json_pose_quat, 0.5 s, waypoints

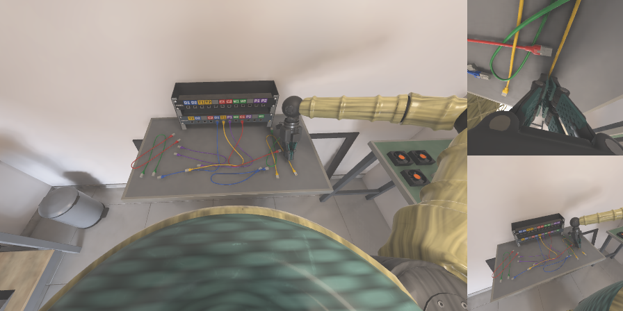R 580 -289 36, -38 -8 -92, 20 -98 0, 3. Base. Head -3 54. Camera 124 -4 674, 59 -3 -81, -5 -100 0
{"arm": {"position": [0.580, -0.289, 0.036], "rotation": [0.020, 0.975, 0.100, -0.195], "gripper": 0.003}, "base": [0.000, 0.000, 0.000], "head": [-0.048, 0.940]}

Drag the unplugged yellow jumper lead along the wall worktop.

{"arm": {"position": [0.542, -0.366, 0.044], "rotation": [-0.002, 0.981, -0.001, -0.194], "gripper": 0.000}, "base": [0.000, 0.000, 0.001]}
